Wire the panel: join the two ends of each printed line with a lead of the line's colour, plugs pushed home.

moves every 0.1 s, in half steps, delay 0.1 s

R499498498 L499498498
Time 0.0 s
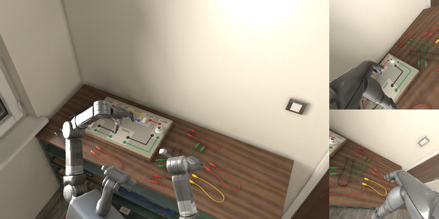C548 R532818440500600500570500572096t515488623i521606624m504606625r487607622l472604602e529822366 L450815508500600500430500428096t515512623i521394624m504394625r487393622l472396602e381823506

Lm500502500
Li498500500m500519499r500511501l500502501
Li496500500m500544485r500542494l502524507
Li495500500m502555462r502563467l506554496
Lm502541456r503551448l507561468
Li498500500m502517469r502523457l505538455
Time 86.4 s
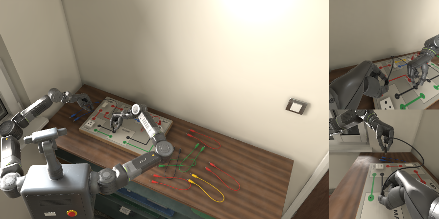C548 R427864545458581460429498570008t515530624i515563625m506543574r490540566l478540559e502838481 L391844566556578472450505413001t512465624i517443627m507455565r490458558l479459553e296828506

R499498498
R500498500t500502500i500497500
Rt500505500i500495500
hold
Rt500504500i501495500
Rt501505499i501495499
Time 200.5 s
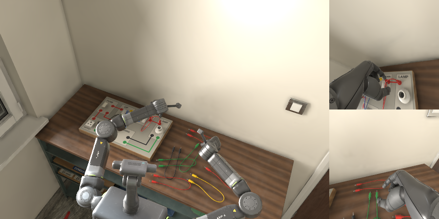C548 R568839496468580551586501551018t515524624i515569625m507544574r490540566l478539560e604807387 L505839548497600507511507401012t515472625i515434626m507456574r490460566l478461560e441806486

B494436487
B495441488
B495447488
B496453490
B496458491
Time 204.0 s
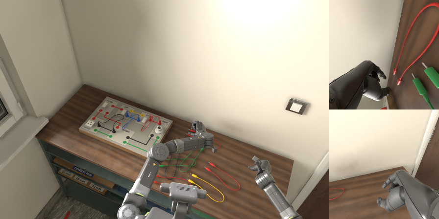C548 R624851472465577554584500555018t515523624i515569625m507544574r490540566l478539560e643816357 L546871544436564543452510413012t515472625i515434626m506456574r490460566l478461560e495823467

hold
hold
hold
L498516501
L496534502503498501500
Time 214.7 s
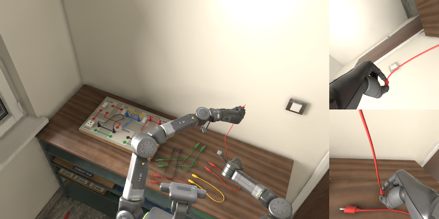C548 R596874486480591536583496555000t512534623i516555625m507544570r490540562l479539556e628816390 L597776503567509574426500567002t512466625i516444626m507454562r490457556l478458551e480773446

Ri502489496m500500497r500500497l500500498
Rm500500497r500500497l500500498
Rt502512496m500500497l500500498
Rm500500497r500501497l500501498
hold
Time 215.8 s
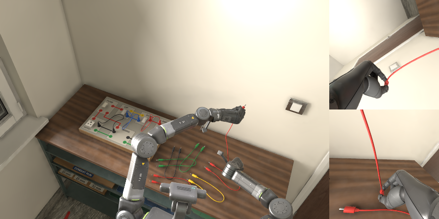C548 R597874486480591536583496555002t516533624i517556625m507545563r490541556l478541551e628816390 L597776503567509574426500567001t510466624i516444626m507454562r490457556l478458551e480773446

R497496499 L496498497499498498500
R497490499 L494502496495488494500t505484495
R497484499 L488508495490478489500
R499478498 L483512493487470487500
R499478498 L480514492486468485500
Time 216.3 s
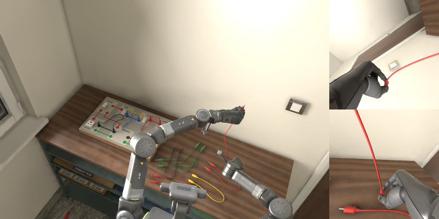C548 R597873486481591536583496556002t516533624i517556625m507545563r490543556l478542551e628815390 L596777503560509579420506560001t511466624i517444626m507454562r490457556l478458551e477774447

R499474498 L478516491485466483500e476524528
R498474501 L476518492485466483500e482526527
R500470500503500501500e498486496 L474518493485466483500
R497468499503498501500e501486493 L471520492486468485500
R499464498e502484490 L470520493486468485500
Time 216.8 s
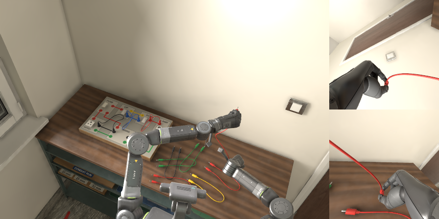C548 R597867486480591537583496556002t516533624i517556625m507545563r490543556l478542551e628812389 L590782502538514591409523534001t511466624i517444626m507454562r490457556l478458551e472778452

R497464499501496502500e499484494 L467522492484468486500
R500462500502496504500 L465522493484466486500
R500460500504494503500 L462526492484466486500
R498458501504494503500 L462528490486466485500t506483495i502514495
R499456503 L461530493484468486500t506484495i502513495
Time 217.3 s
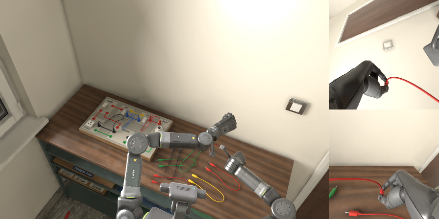C548 R596859487477590537581496559002t516533624i517556625m507545563r490543556l478542551e629808386 L581788501515523596407537506001t511466624i517444626m507454562r490457556l478458551e473779453

R499456503502496504500 L469526500476476492500t505483495i502515495
R499456503504496503500 L478520509467488501500t504484495i502514495
R496458502504494503500 L484514513462496504500
R496458502503494501500 L488512513459498503500t504485495
R497458504501494502500 L488512513458498501500
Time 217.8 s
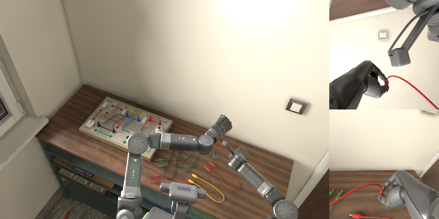C548 R596849488474589538579496562002t516533624i517556625m507545563r490543556l478542551e629806385 L575795502503545589409538484001t512465624i516444626m507454562r490457556l478458551e472779453

R498458505502496504500e496484496 L489512514458498501500e502506504
R498458505504496503500 L488514515459498498500e503508505
R496458506504496503500 L488514515458496496500
R496456506504494503500 L487514513458496496500
R496456509504494503500 L487514513459496494500
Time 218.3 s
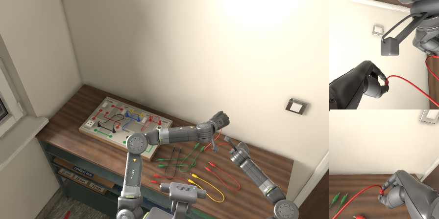C548 R596839489471587539576497564002t516533624i517556625m507545563r490543556l478542551e628803384 L573800505501572569410530470001t512465624i516444626m507454562r490457556l478458551e473781455

R498460510504494503500 L488514515459494494500
R496462511 L488516515459492494500
R496462511501496502500 L488516515461492493500
R495462512501496502500 L488516515462492490500
R496464513504496503500 L486514516461492488500
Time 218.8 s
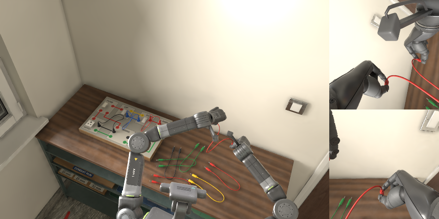C548 R596830492467586539574497568002t516533624i517556625m507545563r490543556l478542551e626801385 L570805508502591541413522456001t512465624i516444626m507454562r490457556l478458551e475787459

R495468516504496503500 L486514516461492488500
R495470516504496503500t500512497e486492512 L486518516462490488500e509520513
R495472516502496504500 L488518515464490487500
R498480510 L489510510475492490500
R497490504
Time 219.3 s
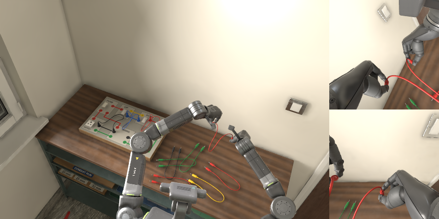C548 R595823496464584540571498570002t515533624i517556625m507545563r490543556l478542551e624800387 L568809511510599512418515444001t512465624i516444626m507454562r490457556l478458551e476792462

hold
hold
hold
hold
L501498497
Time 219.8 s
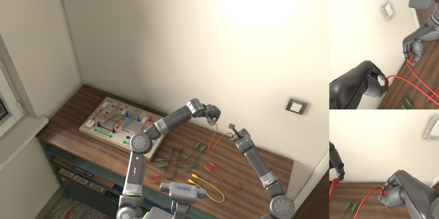C548 R594823496464584540571498570002t515533624i517556625m507545563r490543556l478542551e624800387 L568810511510599509419514443001t512465624i516444626m507454562r490457556l478458551e476792462

hold
L500498496
hold
Rt502512496
hold
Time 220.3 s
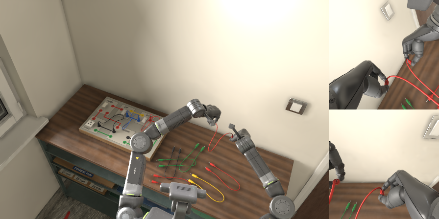C548 R595823496464584540571498570002t515533624i517556625m507545563r490543556l478542551e624800387 L568810511510599509419514443001t512465624i516444626m507454562r490457556l478458551e476792462

hold
B500503500
B501509502
B502518503
B502526505
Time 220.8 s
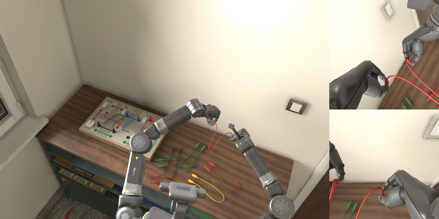C548 R592823498463584540571498570002t515533624i517556625m507545563r490543556l478542551e621800390 L565810512510599509419514443001t512465624i516444626m507454562r490457556l478458551e473792463

B502534505
B503540507
B504546508
B504552509
B504557510
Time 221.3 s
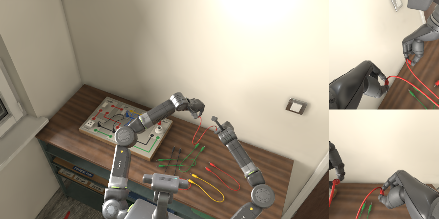C548 R570823511462584539569498572002t515533624i517556625m507545563r490543556l478542551e602800403 L543810525510599509421514441001t512465624i516444626m507454562r490457556l478458551e452792473

B505563511
R493496499t503512496 B505566512
B505569512
B505571512
Lt502485495 B506574512
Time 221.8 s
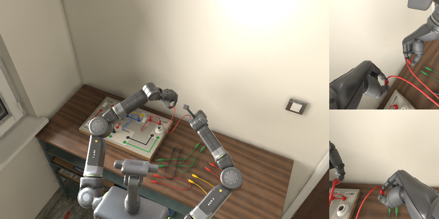C548 R533823531461584537566498575002t516533624i517556625m507545563r490543556l478542551e570800424 L506810544510599510423514438001t512465624i516444626m507454562r490457556l478458551e418792488

B506574513
B505574513
B505573513
B505572512
B505569512
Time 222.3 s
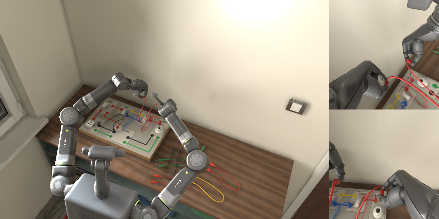C548 R493823551459584535563498578002t516533624i517556625m507545563r490543556l478542551e535800446 L464810563509599510426514434001t511465624i516444626m507454562r490457556l478458551e379792503

B505566512
L501498497 B505561511
Lt504485496 B505557510
B504551509
B504546508
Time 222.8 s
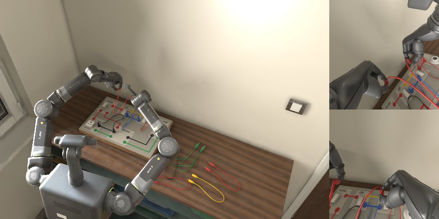C548 R458823566458584534560498580002t516533624i517556625m507545563r490543556l478542551e504800463 L430810577509599510428514432001t511465625i516444626m507454562r490457556l478458551e347792514

B503538506
B502532505
B501524504
B501516503
B501508502
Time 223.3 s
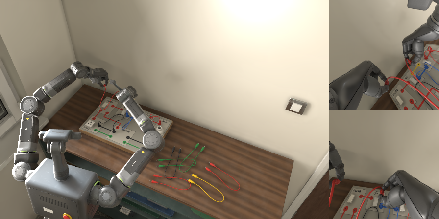C548 R442823573458584533558498581002t516533624i517556625m507545563r490543556l478542551e490800470 L413810583509599511430514430001t511465625i516444626m507454562r490457556l478458551e331792519

hold
hold
hold
hold
hold
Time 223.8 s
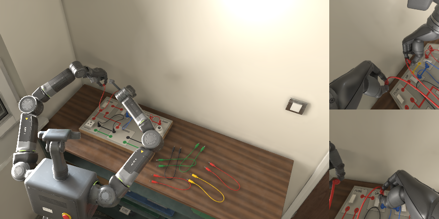C548 R442823573457584533558498581002t516533624i517556625m507545563r490543556l478542551e489800471 L413810583509599511430514430001t511465625i516444626m507454562r490457556l478458551e331792519

hold
hold
hold
hold
R489512523501498502500 L475508517487496493500
R479530547500496504500 L452520538476492483500
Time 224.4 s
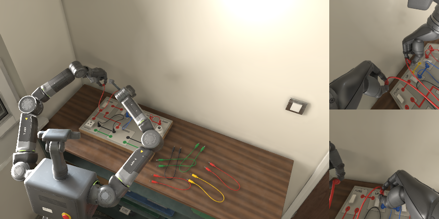C548 R441823574457584533558498581002t516533624i517556625m507545563r490543556l478542551e488800472 L412810584509599509430513430001t511465625i516444626m507454562r490457556l478458551e331792519

R471552564501494506500 L433534554466488477500
R472562561501492506500 L437542552467488474500
R479572551501492506500 L443548542467486474500
R483576538501492506500t502515495i502485494e479548533 L451554536470486475500
R488580526501494506500t501512497i501488496e488548524 L456562529471486474500
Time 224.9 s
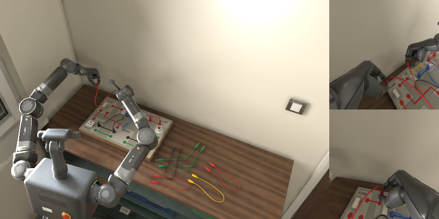C548 R435839588451582530553501585002t516533624i517556625m507545563r490543556l478542551e482811482 L399820595529594484440505420001t511465625i516444626m507454562r490457556l478458551e326804525

R494580519501494506500e495546516 L463570525471486474500
R497578513501496506500 L470574520472486471500
R497568508501496506500t502512496 L479576515473486473500
R499560503 L486574507481488480500e473552509
R499550498 L494568501490492489500e479540506
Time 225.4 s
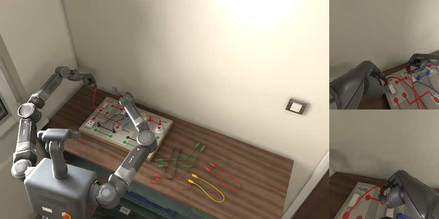C548 R434857592446579528550503587002t516534624i516556626m507545563r490543556l478542551e482821484 L393838600550581469450498414001t511465625i516444626m507454562r490457556l478458551e318818527

R500530496 L499542498e490522503
L500518496499500498500
hold
Lt505485495
L501498497
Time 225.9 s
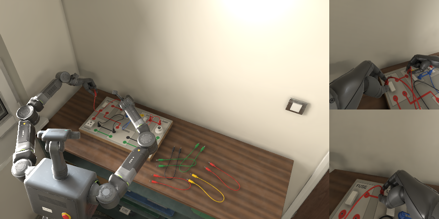C548 R434861592446579528550503587002t516534624i516556626m507545563r490543556l478542551e482822484 L392844599552579469451498413001t512465625i516444626m507454562r490457556l478458551e315821527

hold
R501498497
L503496496
hold
L503496496
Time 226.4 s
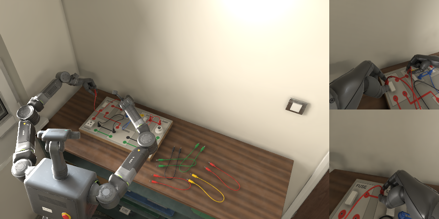C548 R434861592446579528550503587002t516534624i516556626m507545563r490543556l478542551e482822484 L393844600552579469451498413002t513466625i516444626m507454562r490457556l478458551e316821528

Rt500512496i502487495
hold
L501498497
hold
R503500496502500499500
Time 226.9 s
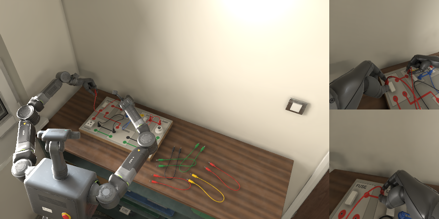C548 R434861592446579528550503587002t515533624i516556626m507545563r490543556l478542551e482822484 L393844600552579469451498413002t513466625i516444626m507454562r490457556l478458551e316821528

R503508496507500496500
R502514495512500496500
R500516496512500496500 Lt502485495
R500512496
R499510498
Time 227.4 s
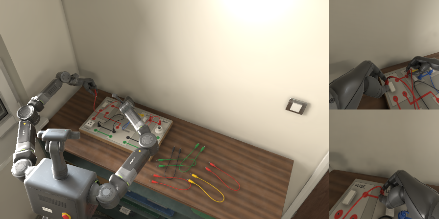C548 R434864592448579533550496587002t515533624i516556626m507545563r490543556l478542551e484824483 L393844600552579469451498413001t512465625i516444626m507454562r490457556l478458551e316821528

R501508497
R501508497
R500506496
R501504497
hold
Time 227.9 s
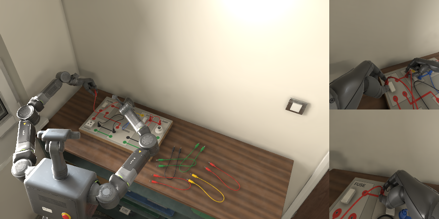C548 R434866591448579533550496587002t515533624i516556625m507545563r490543556l478542551e484825483 L393844600552579469451498413001t512465625i516444626m507454562r490457556l478458551e316821528

hold
Rt502514496i503486495
Rt502518494i503483493
R500510496500510500500t502521492i504479491
R499522494500524500500t502524491i504477489e488498508
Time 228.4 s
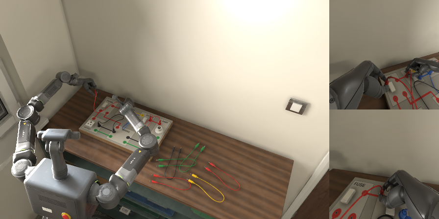C548 R434866592448579534551496586001t516534624i516556625m507545563r490543556l478542551e484825483 L393844600552579469451498413001t512465625i516444626m507454562r490457556l478458551e316821528

R499526494500516500500t502526489i505474487
R499522498500490500500
R503524501497468499500
R505524502497458499500
R505522502497458499500
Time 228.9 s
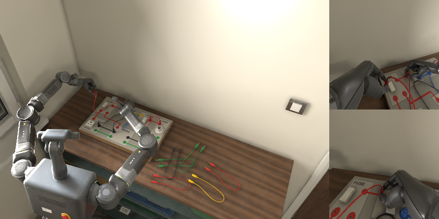C548 R434869591446578530544496590000t517535623i517556626m507545563r490543556l478542551e484827484 L393844599552579469451498413001t512465625i516444626m507454562r490457556l478458551e316821528

R503516501499460498500
R502516499499472498500
R501516497499484498500
hold
hold
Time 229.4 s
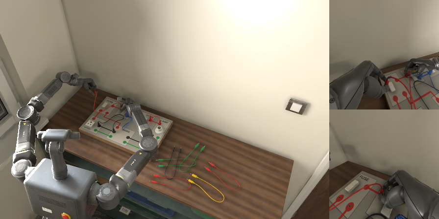C548 R434869592441578519525495597001t519534624i517555625m507545563r490543556l478542551e483832484 L393844600552579469451498413001t512465625i516444626m507454562r490457556l478458551e316821528

hold
R500506496500500500500t498526489
R503498496t498520493i503480491
R503496496t499507498i501493497
Rt501500500i500501500
Rt501499500
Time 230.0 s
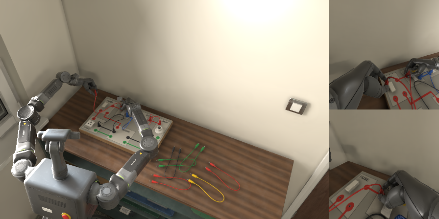C548 R434869592441578519525495597002t518533624i517556625m507545563r490543556l478542551e484832484 L393844600552579468451498413001t512465625i516444626m507454562r490457556l478458551e316821528

Rt500499500i500502500
Rt500498500i500502500
Rt500497500i500503500
hold
Rt498499500i499503500m500499504r500498504l501498502
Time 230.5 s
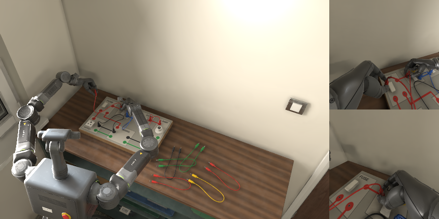C548 R435869592441578519525495597008t519529624i517560626m507545563r490543556l478542551e484832484 L393844600552579469451498413001t512465625i516444626m507454562r490457556l478458551e316821528

Rt497501500r500499504l500499503
R501496497t497499500i499504500m500499508r500498507l501498505 L505498497
R506484495i499504500l500499504e500490500 L530502498
R514470493r500500503e504484496 L562508498498500501500
R522452491t499499500m500500502r500500502l500500502e508478494 L589520498
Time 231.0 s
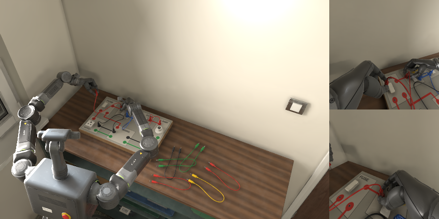C548 R435867591441578519525495597011t516528624i515566626m507543571r490541563l478540557e485830483 L398844600552579468451498413001t512465624i516444626m507454562r490457556l478458551e320821528

R527442487m499500502r500500502e513478489 L597532498498500501500
R519426470m499500502l500500502e523464479 L589548498
R508418449m500500502r500500502 L569556499
R502422419 L541564497
R501440399 L522558495500500500500
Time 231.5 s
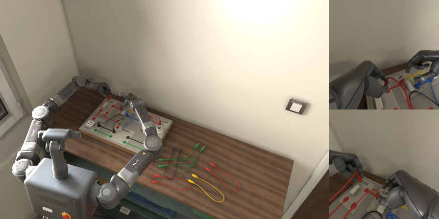C548 R439850583441578520525495597012t515528624i515566626m506543574r490541566l478540559e492821476 L416856600552579467450497413001t512465624i516444626m507454562r490457556l478458551e335826530

R502460396l501499501 L507538496
R502474405e547476443 L503516496
R501486439
R499494471
Lt504485495i502515494
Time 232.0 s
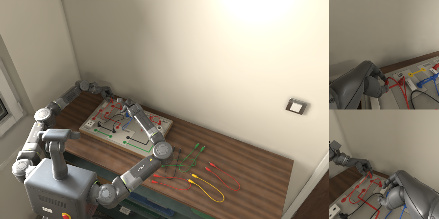C548 R440844565441578520526495597012t515528624i515566626m507543574r490541566l479539560e502816464 L417861600552579467450496413001t512465624i516444626m507454562r490457556l478458551e336829530

hold
hold
hold
hold
L496494496
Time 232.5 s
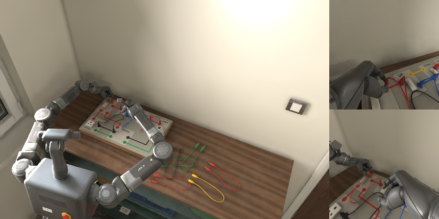C548 R439845565441578519525495597012t515528624i515566626m507543574r490541566l479539560e502816464 L417861600552579467450496413002t512466625i516444626m507454562r490457556l478458551e336829530

hold
hold
hold
L498506496499500498500
L499514498
L499518498
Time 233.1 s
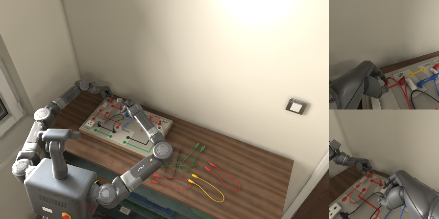C548 R439845565441578519525495597012t515528624i515566626m507543574r490541566l479539560e502816464 L417861600552579467450496413002t512466625i516444626m507454562r490457556l478458551e335830530

L501514497
L500510496
L498508496
L498508496
L498508496
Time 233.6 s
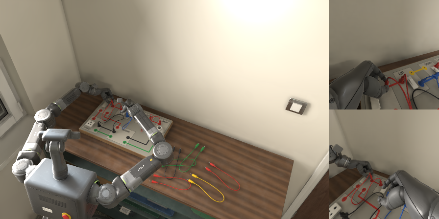C548 R439845565441578519525495597012t515528624i515566626m507543574r490541566l479539560e502816464 L417865600552579467450496413002t512466625i516444626m507454562r490457556l478458551e335832530

hold
hold
hold
hold
L499500498
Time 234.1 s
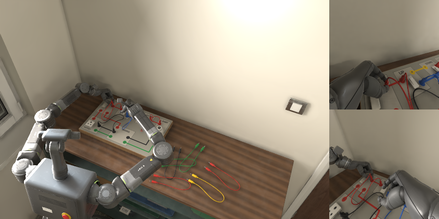C548 R439845565441578519525495597012t515528624i515566626m507543574r490541566l479539560e502816464 L417866600552579467450496413002t512466625i516444626m507454562r490457556l478458551e335832530

L499502498
hold
hold
Lt503482494i503517493
Lt503479493i504519492
Lt503476491i504522490
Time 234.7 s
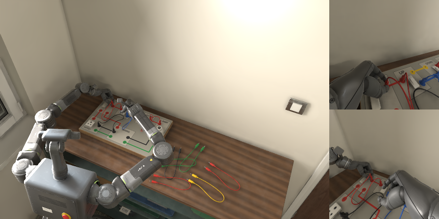C548 R439845565441578519525495597012t515528624i515566626m507543574r490541566l479539560e502816464 L417866600552578467450496413002t512466625i516445626m507454562r490457556l478458551e336832530

L500504496
L501514497t505476491i498522489
L501524497t508474489i502525487
L499524498t509471488i504528486
L499522498
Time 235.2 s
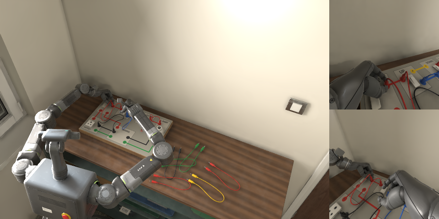C548 R439845565441578519525495597012t515528624i515566626m507543574r490541566l479539560e502816464 L417868600553578467450497413000t510465624i517445626m507454562r490457556l478458551e336834530

L499518498
L498518496
L498520496
L498520496498500501500
hold
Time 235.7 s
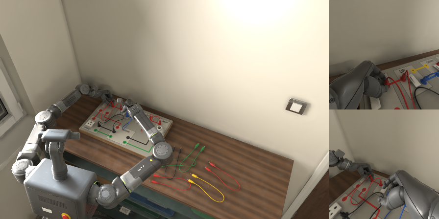C548 R439845565441578519525495597012t515528624i515566626m507543574r490541566l479539560e502816464 L417869600553578467450497413000t511464624i517445626m507454562r490457556l478458551e336834530

hold
L498510496500500500500
L500502496t506478492i503522490
L501500497t502492498i501508497
Lt500501500i499500500
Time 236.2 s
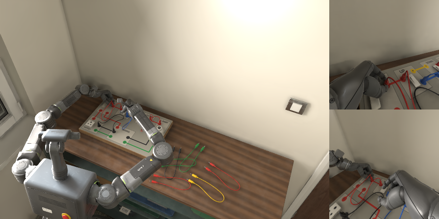C548 R439845565441578519525495597012t515528624i515566626m507543574r490541566l479539560e502816464 L417869600554578467451497413000t511465624i518444626m507454562r490457556l478458551e335834530

L500500496t500501500i499499500
Lt500501500i499498500
Lt501502500i500498500
Lt501505500i499494499m500500502r500501501l500501501
Lt503505500i499494499m500503504r500501502
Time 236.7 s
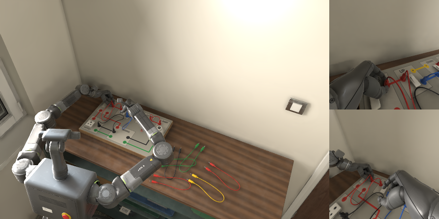C548 R439845565441578519525495597012t515528624i515566626m507543574r490541566l479539560e502816464 L417869600553578466450497413005t511468624i516441626m507454562r490457556l478458551e335834530

Lt503502500i499496499m500503506r500502506l500501504
Lm500501505r500501504l501503505
L497494499t502502500i500497500m500500503r500503504l501502506
L487480504t501508500i499492500m500500502r500501505
L475462513i500492500m500500502l500499503
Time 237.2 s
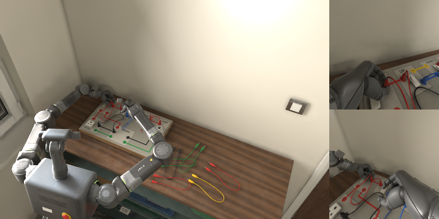C548 R439845565441578519525495597012t515528624i515566626m507543574r490541566l479539560e502816464 L417869600553578467450497413011t514472624i516434625m507457569r490460562l478461557e335834530

L461438520t500506500m500500502r500499503l501500502
R499498498501498497500 L454424521t500499500i500501500m499499504
R496492497498486492500 L459414503500496500500e481452498
R496486497497474486500 L464416478500494500500e437452496
R493482495498466483500 L461428450502492499500e389458489
